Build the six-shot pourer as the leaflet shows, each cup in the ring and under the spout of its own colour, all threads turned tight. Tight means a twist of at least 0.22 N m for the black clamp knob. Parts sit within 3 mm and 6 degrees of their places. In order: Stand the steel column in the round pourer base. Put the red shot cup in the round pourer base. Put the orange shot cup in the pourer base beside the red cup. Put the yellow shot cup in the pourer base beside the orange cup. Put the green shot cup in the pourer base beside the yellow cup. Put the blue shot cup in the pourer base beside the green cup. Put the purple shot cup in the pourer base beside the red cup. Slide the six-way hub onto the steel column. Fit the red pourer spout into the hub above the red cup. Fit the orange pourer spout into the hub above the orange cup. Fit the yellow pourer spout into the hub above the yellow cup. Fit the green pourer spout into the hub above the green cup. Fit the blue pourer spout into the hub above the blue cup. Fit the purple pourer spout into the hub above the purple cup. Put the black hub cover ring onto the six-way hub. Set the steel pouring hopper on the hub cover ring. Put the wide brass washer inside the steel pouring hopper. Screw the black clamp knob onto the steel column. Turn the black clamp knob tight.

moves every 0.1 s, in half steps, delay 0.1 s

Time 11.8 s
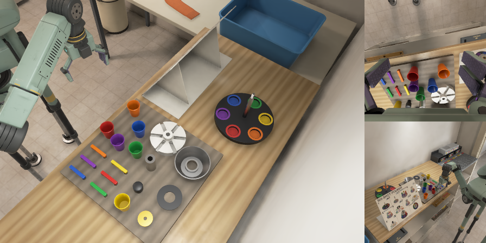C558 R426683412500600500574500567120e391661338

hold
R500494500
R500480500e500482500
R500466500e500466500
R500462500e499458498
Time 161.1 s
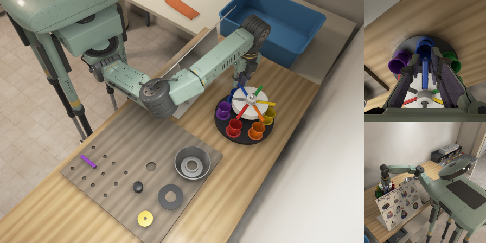C558 R561704422500600500591500542025e489668373

R500490500
R500476500
R494452496500508500500
R488432492500518500506
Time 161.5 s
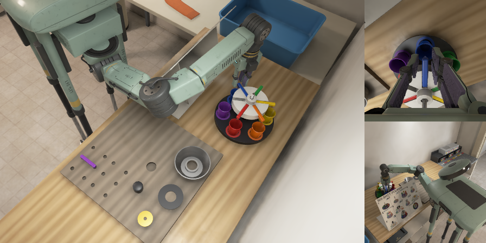C558 R560699422500600500592500540025e489665374

R471440477500530500500
R453464463500538500500
R431492446500546500500
R419510438500550500500e408488447
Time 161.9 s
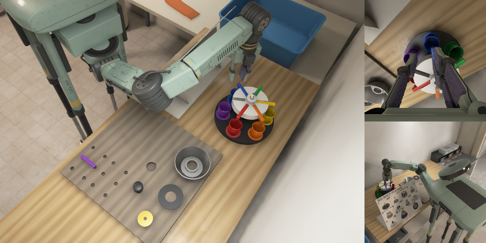C558 R551691414501600500599499515031e479660370

R412520432501554502500
R410522432501556502500
R410522432501556502500
R410522432501556502500
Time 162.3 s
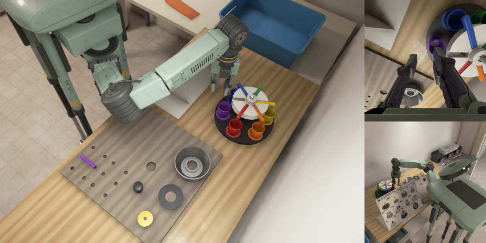C558 R533695400501600499597499475031e456659359

R411522434501556502500
R411524434501556502500
R409524435501556502500
R408522438501554502500
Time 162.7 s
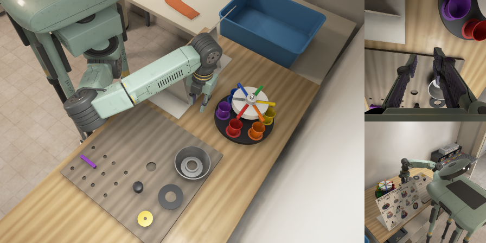C558 R516699388500600500582500443031e432661355

R408522442500554500500
R404522444500554500500
R403522446501554502500
R403522446501556502500
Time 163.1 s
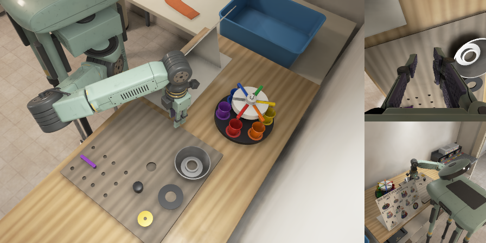C558 R496704376501600500554499416031e407664358

R405522450501554502500
R403522451501554502500e397510550
R400522450499556503500
R400522450499556503500
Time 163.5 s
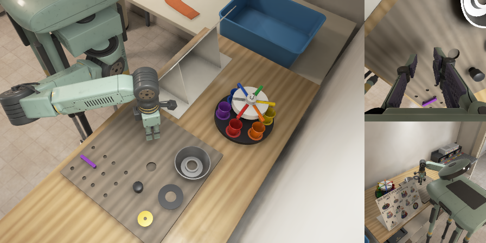C558 R476708366501600500517500401031e385667368

R402522449500556500500
R405520450500554500500
R402522449501554502500
R403522451499552503500
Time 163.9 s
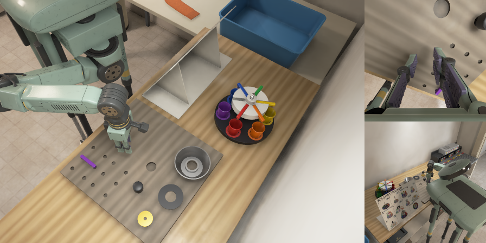C558 R455713355501600500476501403031e369671381

R408520453499550503500
R416518458498546501500
R435514466500532500500
R459508478501514502500
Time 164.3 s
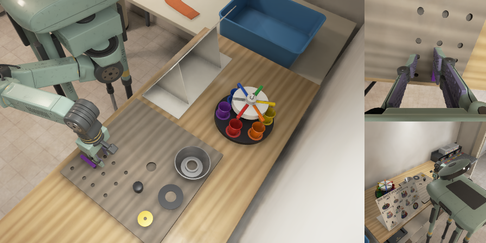C558 R437717346501600500444500417031e360675391

R480504488499504503500
R494502496
hold
hold
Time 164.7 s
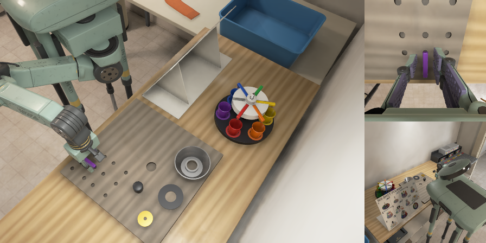C558 R433718344500600500441500419031e359675392

R500510500
R500522500
R500532500
R503536501
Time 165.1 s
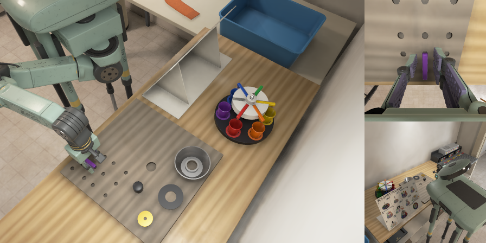C558 R433722344500600500441500419031e359677392

R501532502
R500520500500500500476
R500512500
R500506500
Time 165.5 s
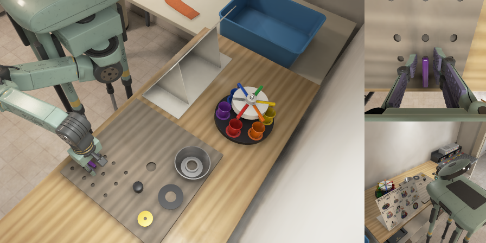C558 R433727344500600500441500419026e358679392

hold
hold
R500500500
hold
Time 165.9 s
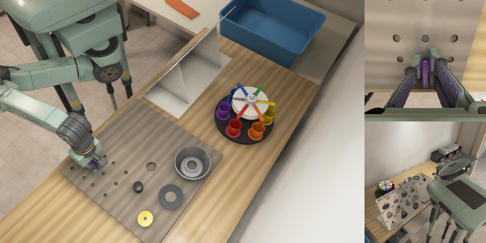C558 R433727344500600500441500419011e358679392

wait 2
R500488500
R503470501500496500500
R510446504500482500500
R523430508500464500500
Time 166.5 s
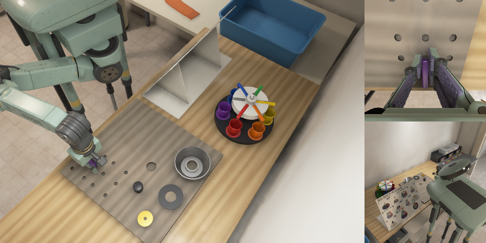C558 R434721344500600500446500416011e359677391

R542430513500446500500
R560438521502432499500e538464465
R576450528502424499500e546454464
R581462530500424500500e551468454
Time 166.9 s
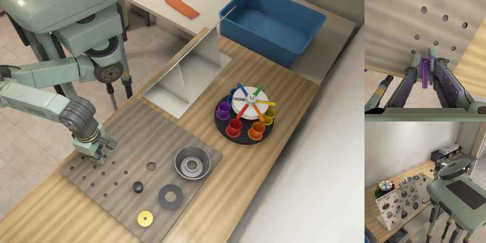C558 R443709347500600500481500402011e366670385

R586470532500424500500
R588478532502424499500
R588484532502426499500
R589486533500424500500
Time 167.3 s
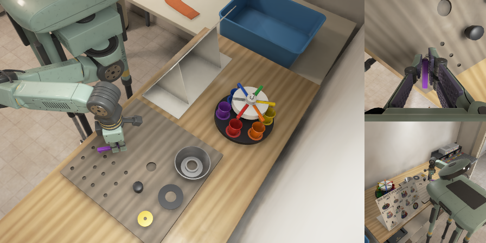C558 R461703354500600500536500407011e379668372

R589488533500426500500
R589490533499426498500
R588492532501426497500
R589490533502426499500
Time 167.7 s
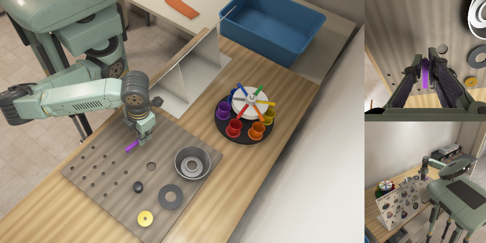C558 R482700362500600500583500444011e397669360

R589490533500426500500e592494467
R590490535499424498500e587472485
R586490537499426498500e584476488
R583490540499426498500e591492485
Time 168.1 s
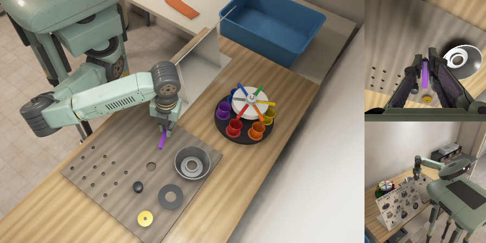C558 R498698368499600500599501488011e416665355

R584492544500424500500
R581492547500426500500
R581490552499426498500
R577490553499426498500
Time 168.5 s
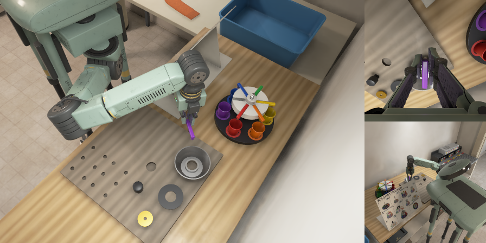C558 R516696377499600500591501542011e438667353

R574490556502426499500
R571492560502426499500e585490520
R572492562499424498500e577474530
R570492562499426498500e577482532
